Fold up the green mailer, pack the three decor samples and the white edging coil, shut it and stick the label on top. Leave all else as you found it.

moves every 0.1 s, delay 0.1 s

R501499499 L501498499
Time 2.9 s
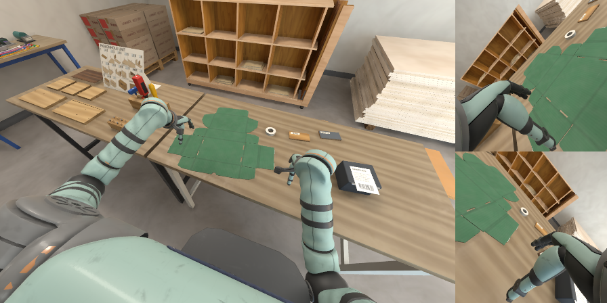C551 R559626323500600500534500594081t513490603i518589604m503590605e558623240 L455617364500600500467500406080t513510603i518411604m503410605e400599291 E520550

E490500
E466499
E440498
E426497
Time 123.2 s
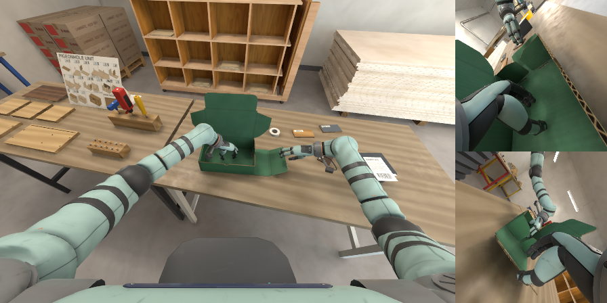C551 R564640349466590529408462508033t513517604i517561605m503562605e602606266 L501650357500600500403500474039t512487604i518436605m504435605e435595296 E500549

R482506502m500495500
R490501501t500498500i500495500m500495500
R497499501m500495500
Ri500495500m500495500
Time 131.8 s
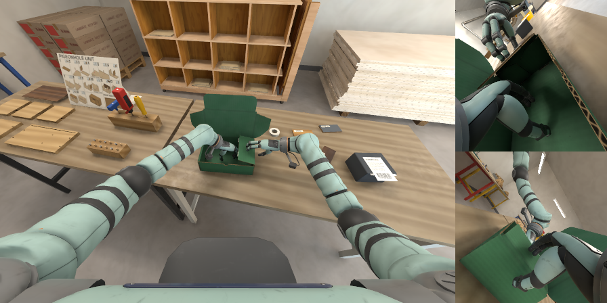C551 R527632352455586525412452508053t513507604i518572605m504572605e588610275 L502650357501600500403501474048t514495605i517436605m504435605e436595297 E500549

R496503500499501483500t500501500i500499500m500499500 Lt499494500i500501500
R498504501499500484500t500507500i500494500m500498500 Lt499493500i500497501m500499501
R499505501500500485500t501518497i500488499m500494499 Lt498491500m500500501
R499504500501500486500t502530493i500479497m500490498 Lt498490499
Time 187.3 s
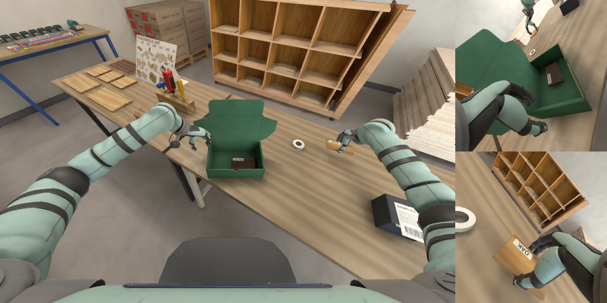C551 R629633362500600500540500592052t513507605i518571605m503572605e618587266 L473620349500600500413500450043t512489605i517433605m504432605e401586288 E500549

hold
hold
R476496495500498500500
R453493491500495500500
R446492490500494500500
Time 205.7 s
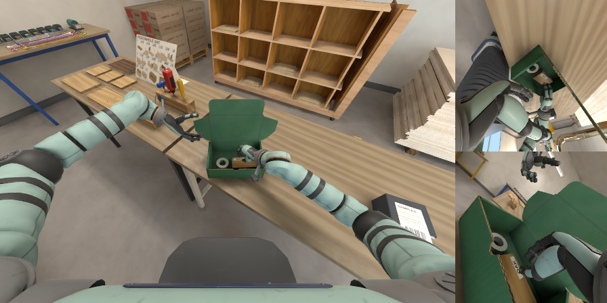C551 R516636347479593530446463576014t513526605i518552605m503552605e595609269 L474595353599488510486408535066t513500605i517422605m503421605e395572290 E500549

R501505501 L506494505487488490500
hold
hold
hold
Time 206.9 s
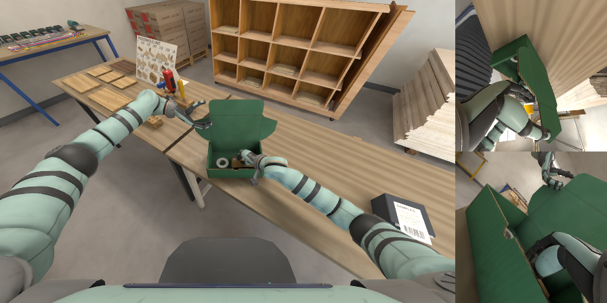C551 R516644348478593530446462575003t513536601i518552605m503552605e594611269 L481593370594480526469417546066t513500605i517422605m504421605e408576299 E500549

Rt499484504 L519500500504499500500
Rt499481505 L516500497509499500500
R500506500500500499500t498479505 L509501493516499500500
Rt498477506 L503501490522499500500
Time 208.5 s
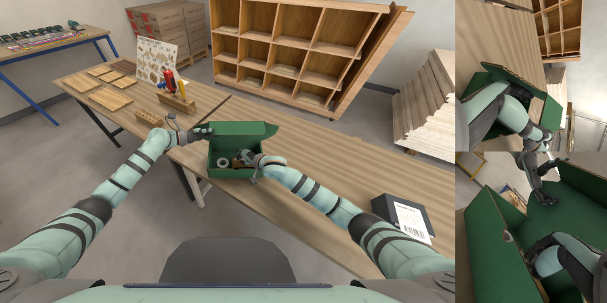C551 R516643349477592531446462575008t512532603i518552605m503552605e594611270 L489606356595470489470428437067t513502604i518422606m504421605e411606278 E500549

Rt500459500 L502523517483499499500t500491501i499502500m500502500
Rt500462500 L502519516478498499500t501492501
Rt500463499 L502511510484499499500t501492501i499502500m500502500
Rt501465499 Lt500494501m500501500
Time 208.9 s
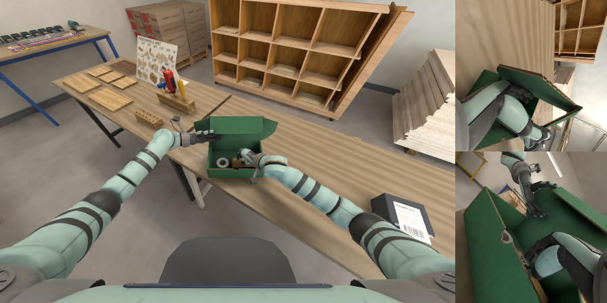C551 R516642349478592531446462575012t513527604i518552605m503552605e594610270 L489614362594467498470416455063t513499604i518424606m504423605e415604282 E500549

Rt500466500 Lt500497501i500499500m500499500
Rt500468501 Lt500499500i500498500
Rt500470501 Lt500499500i500497500
Rt500469500
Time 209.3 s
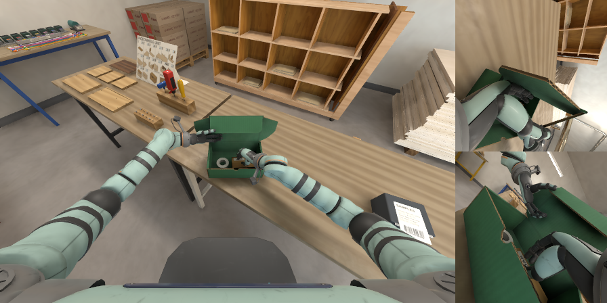C551 R516642349478593531446462575013t513526604i518552605m503552605e594610270 L489615363594467499469415457064t513499605i517423606m504422605e415604283 E500549

Rt500470500 Lt500495501i500501500m500501500
Rt499470501 L500498500500500500500
L495488494504500500500t500497501i500499500m500499500
Rt499472502 L487478488506501500500t500501500i500497500m500497500
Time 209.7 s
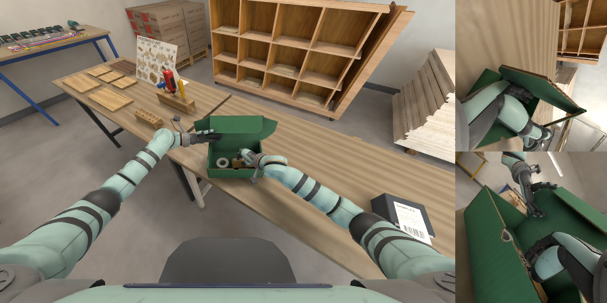C551 R516643349478593530446462575013t514526603i518552605m503552605e594610270 L488614362594467499470415456063t513499605i517423606m504423605e415604283 E500549

Rt498472502 L473476487501501500500t500505499i500496499m500496500
R501511499t498465500i500507500m500507500 L464478489498500501500t500504499i500501499m500504500
R501508498t498462499i500508500m500508500 L467485493502500505500i500507500m500511500
R502505497t498461499i500507500 L474492497509501511500i500511500m500512500
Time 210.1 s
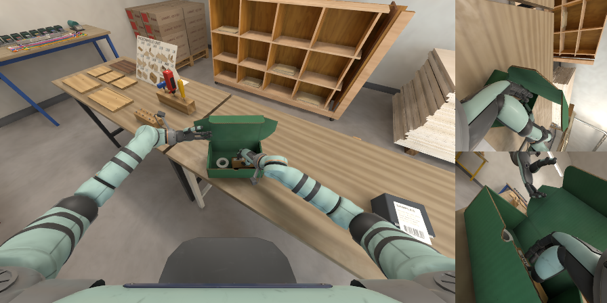C551 R516642348478593530446462575017t514526603i518555605m503555605e594610270 L476604356595469498472416453068t513502604i517421605m504422606e403601277 E500549

R504501494t499464499 L481497501515502515500i500512500m500512500
R505499493t497469498 L486499502519502517500i500510500
R505497493t498474498 L488499501521501518500m500506500
R505495493t500482498 L488500501521501519500i500505500m500504500
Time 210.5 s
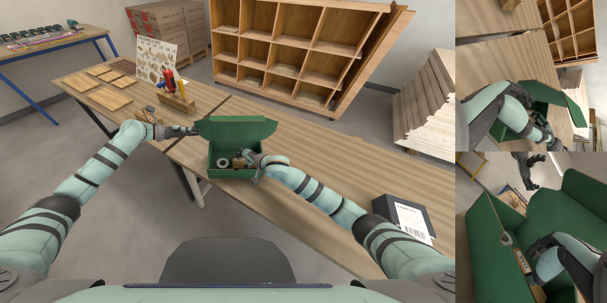C551 R517640346478593530446463576042t513506605i518560605m503560605e595610268 L468605356599493492490425435055t513503604i517434606m504436606e396596275 E500549

R503490494t502495499 L488500501520501519500t500495501m500502500
R502488494t502513501 L488500500520501518500t501482501i500510498m500505498e494498494
R502488494t500522502 L487501500521501518500t500494500i500502500m500501500
R502488494t499521501 L488501500521501518500t500493499
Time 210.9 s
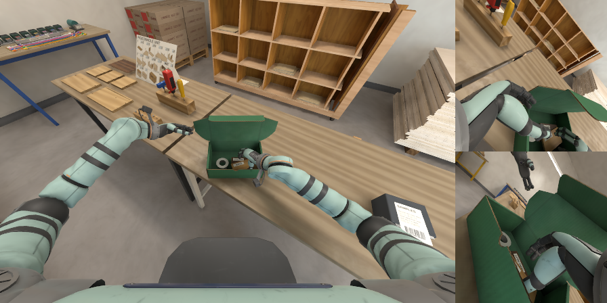C551 R518636343478593530446463575044t514504605i518560605m503560605e597609266 L461607357596528494508453412037t513492605i517442605m504441605e391594271 E500549

R502489494t499514500 L489501500520502519500t500493499
R503489494 L489501500520501519500i500499500
R504489495 L489501500520501518500t501486499i500509498m500505499
R505488495500501501500 L490501500520501517500t500498500i501500500m500500499
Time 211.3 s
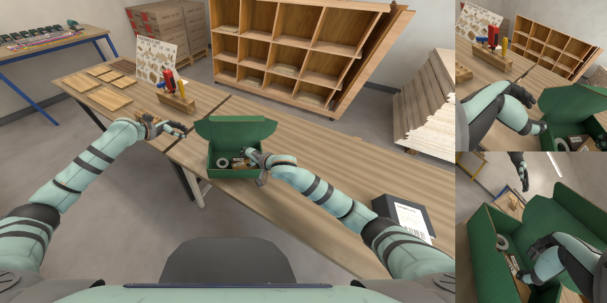C551 R519632341478593530446463575031t513517605i518560605m503560605e599609266 L456608358585552504515482403034t513486604i517440605m504440605e389594269 E500549

R513487495497503504500 L493501503517501514500t500497500i500501500m500500499
R524487496495505508500 L497501506512501511500i500495501m500497501
R537486498492509513500 L502499511507500507500m500498501
R546485500489512517500 L506499514503500503500t499500500
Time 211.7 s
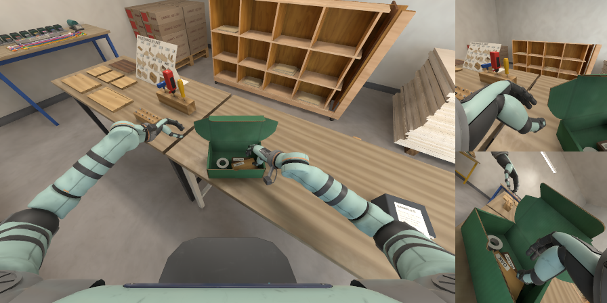C551 R527627340472592527454463581030t513517605i518560605m503560605e605606263 L453610361573566516515507401029t513482604i518441605m504440605e389595266 E500549

R548484505488513519500 L507499514
R547484512488513519500 L507499512
R542483520488513519500 L505499508
R537481528488513519500 L502498505
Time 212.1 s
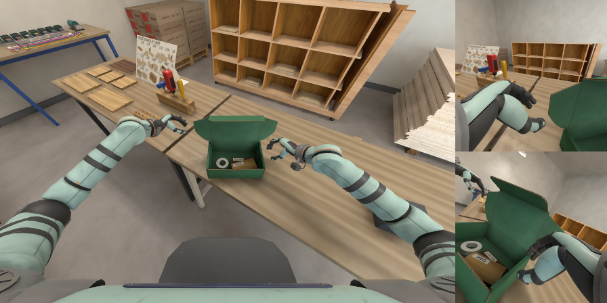C551 R548619345448584517485472595030t513517605i518560605m503560605e618595256 L456610367573567516514508401030t513482604i518440606m504439606e393595272 E500549

R532481535488513518500
R528481540489513517500
R521484543491511515500 L500499499
R513488540493508511500
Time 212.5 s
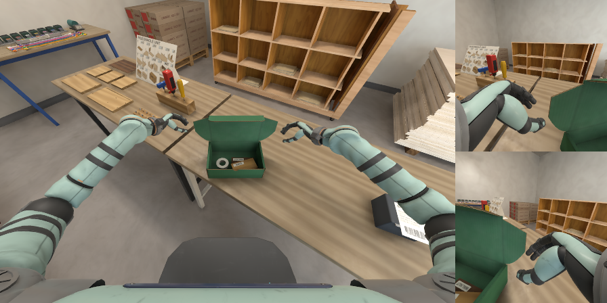C551 R560612360432571515506486599030t513517605i518560605m503560605e620589262 L456610368573567516515508401030t513482604i518440606m504439606e393595273 E500549

R506493523497504506500
R501497506
R499498499500501499500
hold
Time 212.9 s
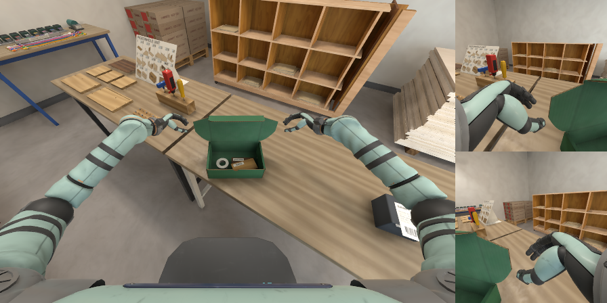C551 R562609369427566515513491599030t513518605i518560605m503560605e616588269 L456610367573567516515508401030t513482604i518440606m504439606e393595272 E500549

hold
hold
hold
R499499499
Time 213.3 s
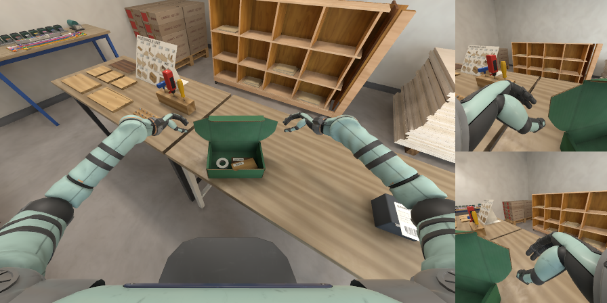C551 R562609369427567515513492599030t513518605i518560605m503560605e616587270 L456610368573567516515508401030t513482604i518440606m504439606e393595273 E500549

R498499499 L499499499
hold
hold
R499499496t500499500i500501500m500501500
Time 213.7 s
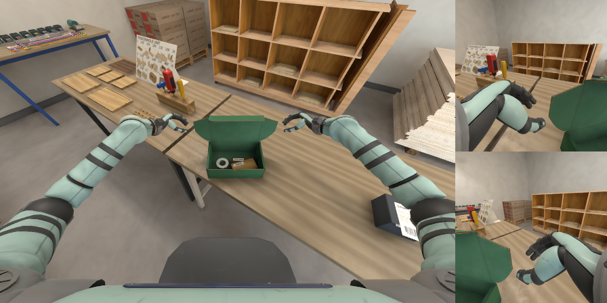C551 R562610369427567515513491599030t513518605i518560605m503560605e616588270 L456610368573567516515508401030t513482604i518440606m504439606e393595273 E500549

R495503481496498496500t500494500i500507500m500507500
R489507465493495490500t500488500i500512500m500512500
R481511458495493485500t500484500i500516500m500516500
R475514457499491482500t500486500i500513500m500513500
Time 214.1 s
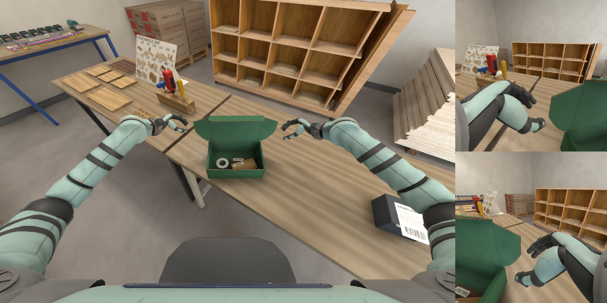C551 R558613359434575508508496600046t513510605i518569606m503569606e619585267 L456610368573567516515508401030t513482604i518440606m504439606e393595272 E500549

R470515461501490481500
R467514468501490480500
R462512478501489478500
R458510488501488477500m500501500
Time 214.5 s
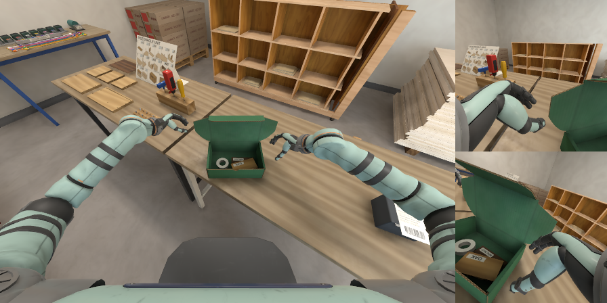C551 R544621343463593501490495599068t512499605i518579606m503579606e617587269 L456610368573567516515508401030t513482604i518440606m504439606e393595273 E500549

R454508497501489477500
R452508504502489478500
R460515505502491482500
R472525504501494487500i500501500
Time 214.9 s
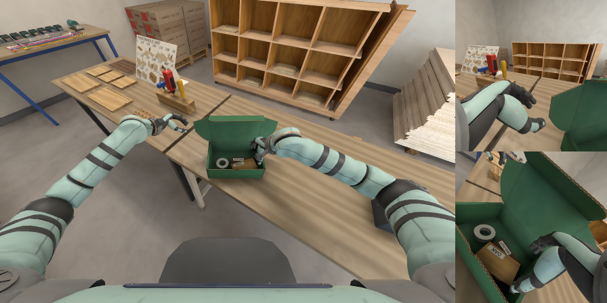C551 R526627343494600500473499596068t513499605i518579606m503580606e600590285 L456610368573567516515508401030t513482604i518440606m504439606e394595272 E500549

R486535501500496493500t500504500i500498500m500499499
R497540499t500501500i500500499
R502533498t500504500i500498500m500499500
R502521498t500502500i500498500m500497501
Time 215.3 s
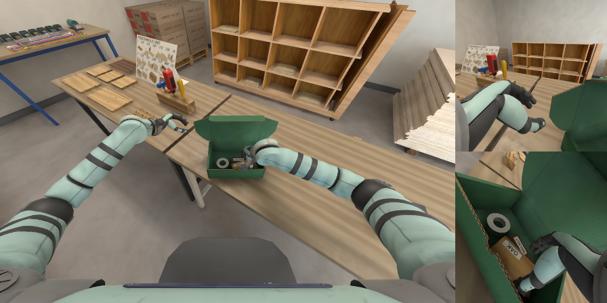C551 R522641344501600499470501595065t513501605i518578605m503579605e594595286 L456610368573567516515508401030t513482604i518440606m504439606e393595272 E500549

R501510499t500504500i500494500m500494500
Rt500504500i500495500m500495500
Rt500504500i500495500m500495500
Rt500504500i500495500m500495500
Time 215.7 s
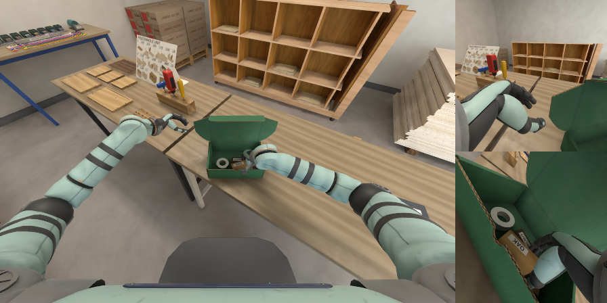C551 R522646344500600500470500595057t513504605i518573605m503575605e593598284 L456610368573567516515508401030t513482604i518440606m504439606e393595273 E500549

Rt500499500i500499500m500495500
Rm500495500
Rt500513500i500492500m500497500
Rt502528496i499483498m500493499
Rt503539491i499477496m500490498
Rt503536492i499477496m501489498
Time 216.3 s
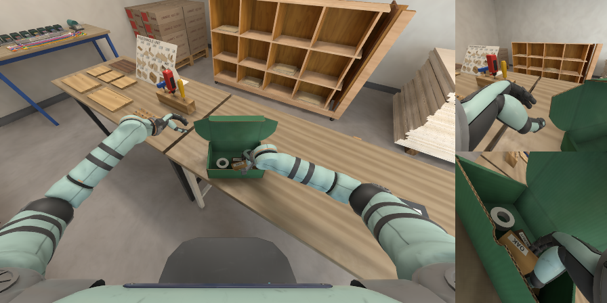C551 R522645344500600500470500595052t513507605i518571605m503572605e594598284 L456610368573567516515508401030t513482604i518440606m504439606e393595273 E500549

Rt503536491i500475495m501487498
hold
Rt502536491
hold
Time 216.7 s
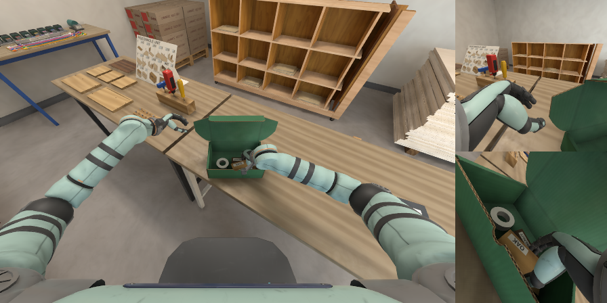C551 R522645344500600500470500595052t513507605i519571605m504572605e594598284 L456610368573567516515508401030t513482604i518440606m504439606e393595273 E500549

R500499499500501500500
R500497501500504500500
R500495504500508500500
R499495508500514500500
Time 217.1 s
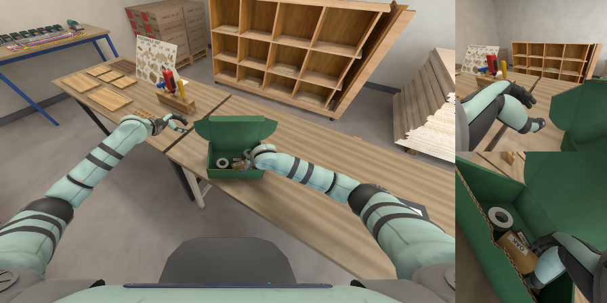C551 R522645345500600500474500597052t512507605i519571605m504572605e593598284 L456610368573567516515508401030t513482604i518440606m504439606e393595273 E500549

R499497510500518500500
R499500508501516500500
R499502505501510500500t503528495i499481497m500490498
R500501502500505500500t501510500i499493500m500496500
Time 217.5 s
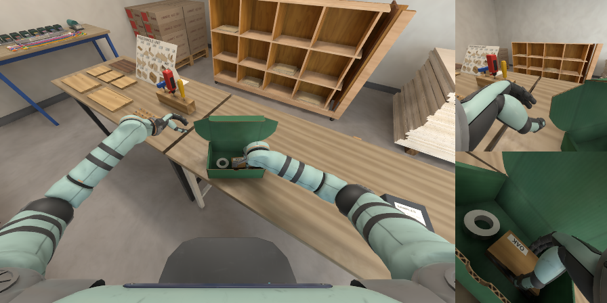C551 R521645349500600500497500600052t512507605i519571605m504572605e586601285 L456610368573567516515508401030t513482604i518440606m504439606e393595272 E500549

Rt500499500i500501500m500501500
Rt500499500
Rt500499500i500502500m500502500
Rt500499500i500502500m500503500
Rt500495499i500506500m500506500
Rt500491499i500509500m500509500
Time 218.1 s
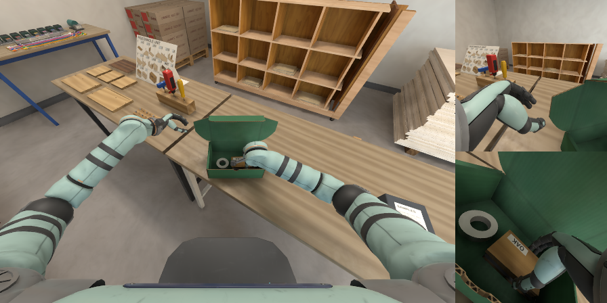C551 R521645349500600500499500600058t512504605i519573605m504574605e585602285 L456610368573567516515508401030t513482604i518440606m504439606e393595273 E500549

Rt500494500i499506500m500506500
Rm500502500
R501497498t501506501i499497500m500497500
R501488498t501510500i500491500m500491500
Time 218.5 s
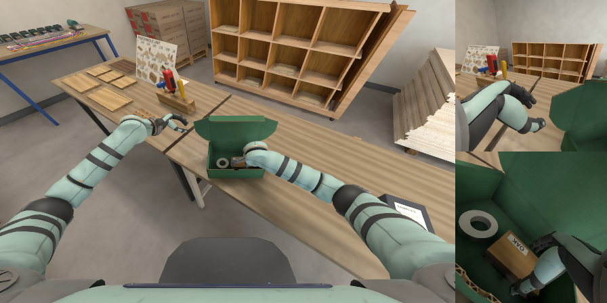C551 R521645349500600500499500600072t512497604i518581605m504582605e585602285 L456610368573567516515508401030t513482604i518440606m504439606e393595273 E500549

R501477497500499500500t500503500i500498500m500499500
R503466491500496500500t500514500i500491500m500495500
R507460485500493502500t500502500i500497500m500497500e519488502
R519465484501494507500t500507500i500492500m500490500
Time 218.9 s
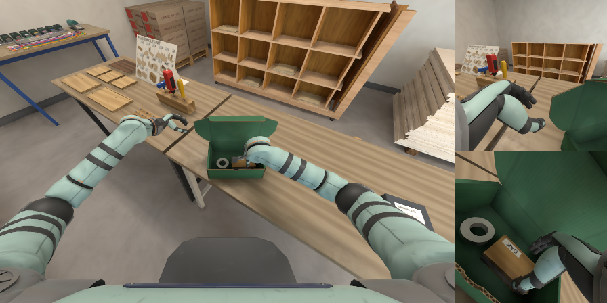C551 R522636347500600500497500600059t513504605i518575606m504577605e587600285 L456610368573567516515508401030t513482604i518440606m504439606e393595272 E500549

R532473487501497514500t500508500i500490500m500488500
R543480490500499520500t500510500i500490500m499488500
R548485493500500522500t500507499i500495499m500498499
R545486501500502522500t500499500i500498500m500498500
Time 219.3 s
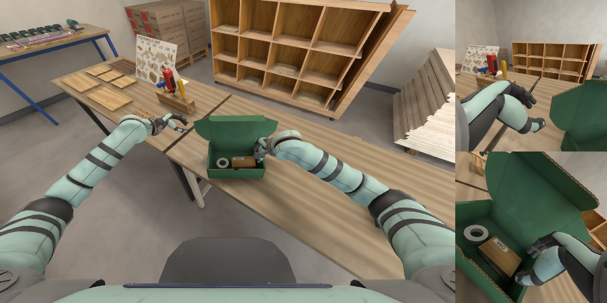C551 R534624342481598501491498600037t513514605i518564606m504565605e605595277 L456610368573567516515508401030t513482604i518440606m504439606e393595272 E500549

R540486510500504522500t500500499i500499500
R534485522500506520500t501512497i500491498m500494499
R530484531500507519500t500502500i500499500m500498500
R527483536499508519500t500506499i500496499m500498499
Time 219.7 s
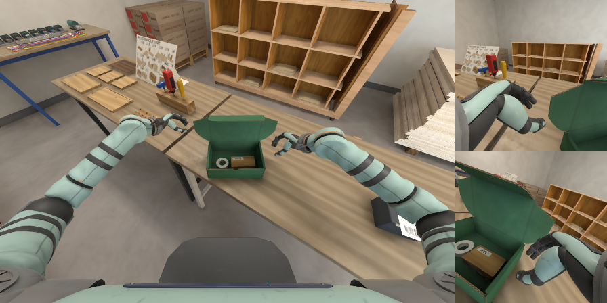C551 R552617349447585503499496600025t513521603i518558604m504561605e619589265 L456610368573567516515508401030t513482604i518440606m504439606e393595273 E500549

R525483538499509518500t499495501i500504501m500500501
R519486539499508514500
R511489537500506511500
R504494523500503506500
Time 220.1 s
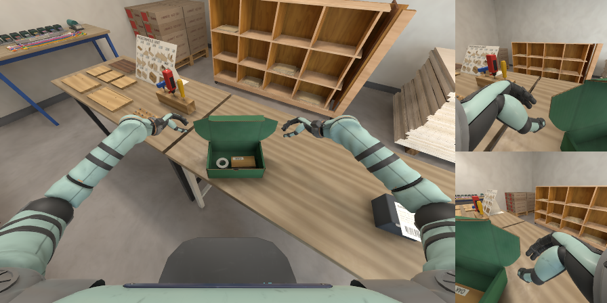C551 R561610366428569509511499599029t513519604i518560605m504560606e615588271 L456610368573567516515508401030t513482604i518440606m504439606e393595273 E500549

R500498507
hold
hold
hold
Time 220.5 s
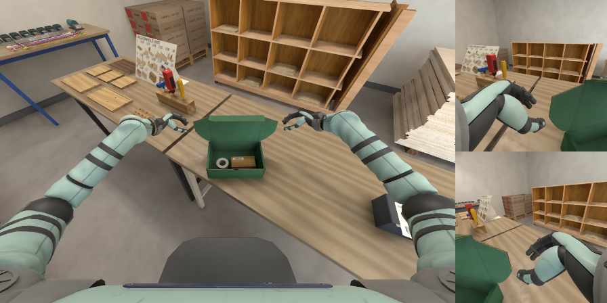C551 R562609370426567510513500599030t512518604i518561605m504560606e614588273 L456610368573567516515508401030t513482604i518440606m504439606e393595272 E500549

hold
R491499499t500502500i500499500m500499499 L508499501499500500500t500498500i500502500m500501500
R483498499t501508499i500495499m500497499 L516498502497500499500t501492499i500506499m500503499
R481498499t500502500i500499500m500499500 L519498502496500499500t500497500i500503500m500501500
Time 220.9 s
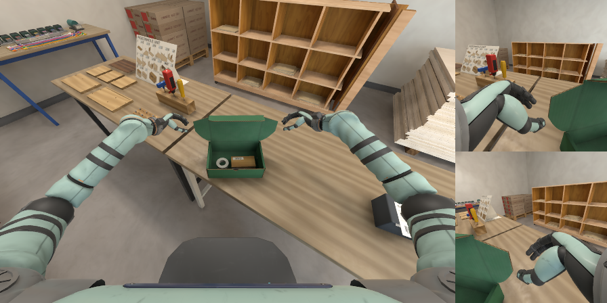C551 R560609370426567510513500599030t512518604i518561605m504560605e613588273 L457610368573567516515508401030t513482604i518440606m504439606e394595273 E500549

R481498499t501507499i500496499m500497499 L518498502496500500500t500493499i500505499m500503499
R482499498t500499500i500500501m500499500 L517498501497500500500t500501500i500501500m500501500
R485498498t500503500i500498500 L514498500498500500500i500499500
R492497499t499497501i500501501 L508499499t500503501
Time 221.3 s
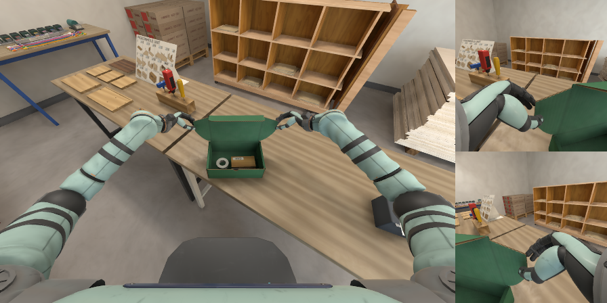C551 R552610370426567510513500599021t513524604i518557605m504557605e611590275 L465609369573567512515502401020t513476604i518445605m504442605e399596278 E500549

R497498499
hold
Rt500502500i500496499m500498500 Lt500497500i500502500m500502500
Rt500505500i500493499m500496500 Lt500494500i500504500m500504500
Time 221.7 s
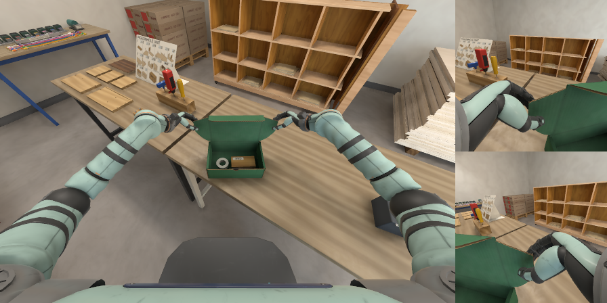C551 R550609370426567510513500599024t513521605i518558606m504558605e610590276 L467610369573567511515501401024t513479605i518443605m504442605e400596279 E500549

Ri500494500m500496500 Li500504500m500504500
Rt500504500i500496500m500496500 Lt500495500i500505500m500505500
Rt500504500i500496500m500496500 Lt500495500i500505500m500505500
Rt500504500i500495500m500496500 Lt500495500i500505500m500505500
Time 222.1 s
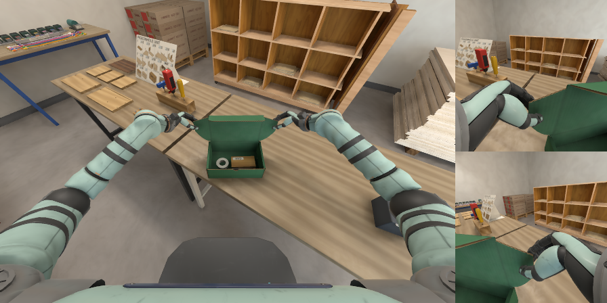C551 R550609370426567510513500599013t513526605i518551605m504553605e610590276 L467610369573567511515501401013t513473605i518448605m504447605e400596279 E500549

Rt500504500i500495500m500496500 L500498499t500495500i500505500m500505500
Rt500505500i500495500m500496500 Lt500495500i500505500m500505500
Rt500505500i500495500m500496500 Lt500495500i500505500m500505500
Rt500505500i500495500m500496500 Lt500495500i500505500m500505500
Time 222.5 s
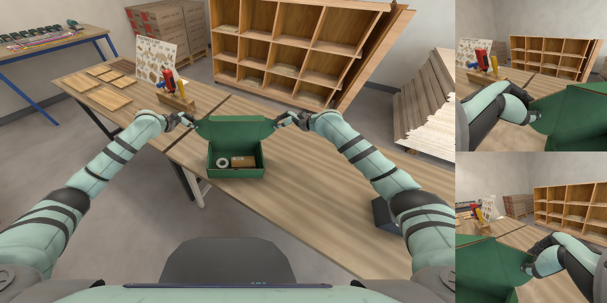C551 R550609370426567510513500599005t513530605i518546605m504549605e610590276 L467609369573567512515501401003t513468605i518453605m504452605e400596279 E500549

Rt500500499i500497500m500495500 Lt500495498i500503499m500501499
Rt500501499i500498499m500499500 Lt501488495i499507497m500503498
R500499499t501509497i499494498m500499499 Lt502481491i499510494m500505496
Rt502517494i499490496m500498498 Lt502481491i499511494
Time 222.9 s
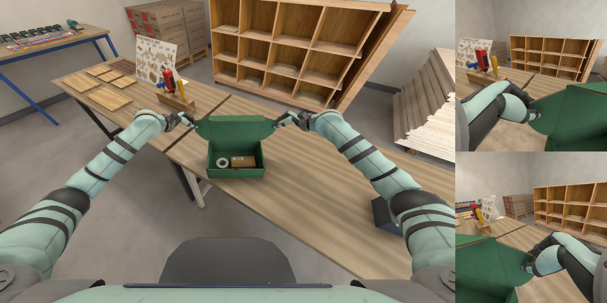C551 R550609370426567510513500599001t513531605i518543606m504545605e610590276 L467609369573567511515501401000t513466605i517455605m503454605e400596279 E500549

Rt502523491i499488494m500495497 Lt502481492i499512495m500507497
Rt502521491 Li499512495
Rt502521491 Lm501507497
hold
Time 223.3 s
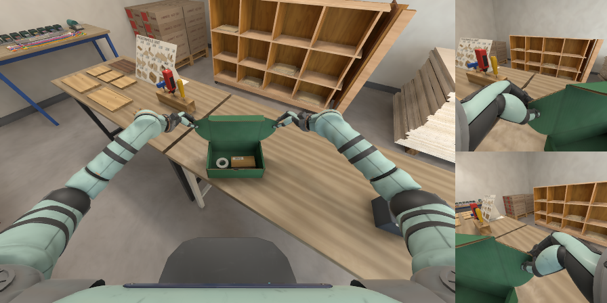C551 R550609370426567510513500599000t513532605i521541605m504544604e610590276 L467609369573567511515501401000t512465604i517456605m503454605e400596279 E500549

hold
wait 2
R500497498 L499498498
hold
R500497498
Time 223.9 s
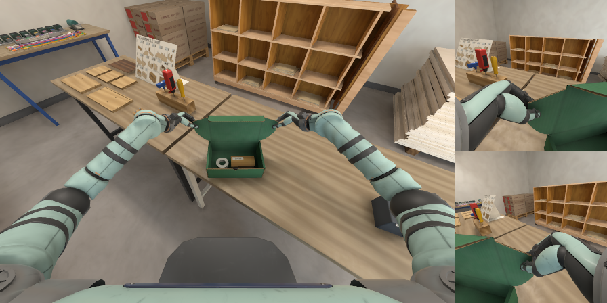C551 R550609370426567510513500599000t514532605i522541605m504544604e610590276 L467609369573567512515501401000t512465604i517456605m504454605e400596279 E500549

hold
Rt502522491i494489494
R500498497500502500500 L500499498500498500500
R498499490500512500500e499511490 L502499490499489500500e507514491
R495499481500522499500e495523481 L505499481499478500500e516527483
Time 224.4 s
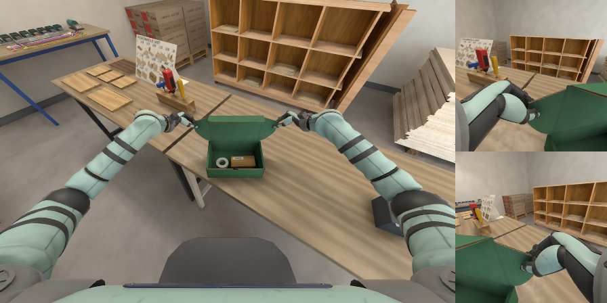C551 R550609370426567510514500599000t514531605i522540605m504544604e611590275 L467609369573567512516501401000t512465604i517456605m504454605e400596279 E500549

R490498477501526500500e485532481 L509499477500473500500
R486498477501527501500 L513499477501472499500
R480499480501528501500t505523490i494489494 L519499479501472498500t506483493m500509496
R475499482502528501500t503522491i495492496 L524499482501473498500t505483493m500508497
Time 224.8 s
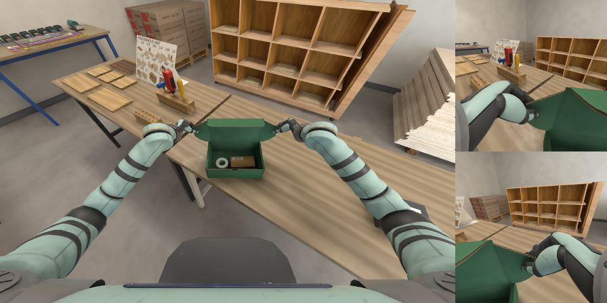C551 R547609361438567539554500584000t512532605i522540605m504544604e601606267 L470610361561567541555501417000t510464604i517454606m504453605e415613270 E500549

R473500485502525501500 L527500485501475498500e555519495
R472501487502522502500t502519492i496486493m500494497 L528501486501479498500t500482492m500504499e544510500
R476505486503516502500t502517493i496485493 L524505485502485498500e529507496
R483510484503509502500t500518493m500497499 L517510483503491498500t498482492i500517493m501504498
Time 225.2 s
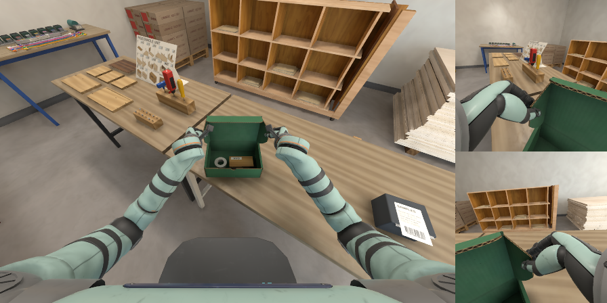C551 R539610356453565560578500562000t514534604i519546607m503543604e584616265 L478610356546565560580500439000t515465604i517451606m503454605e431618268 E500549

R489515481502503502500 L511516481503497497500
R494519481502500503500t500518493i503481492e507506479 L508519481503501497500t496483492m501506497
R497522482503498504500e514503479 L506521482503503497500
R499523484503497504500e516502478 L504523484503503496500e486507479
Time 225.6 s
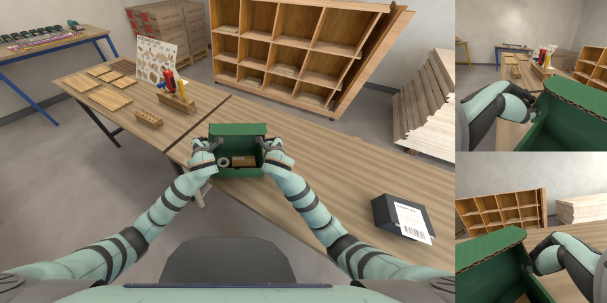C551 R536615350458561567584499554002t512533605i514549607m503546605e580621258 L481616349541560569586501448000t515465604i522450607m504454606e434622262 E500549

R500525487504497504500t500518493e516501479 L503526487503504496500e489507475
R500524490504497504500e516499482 L502525489503504497500e490506476
R499516494501497503500 L501517493501504498500m500504498e493503486
L500508498
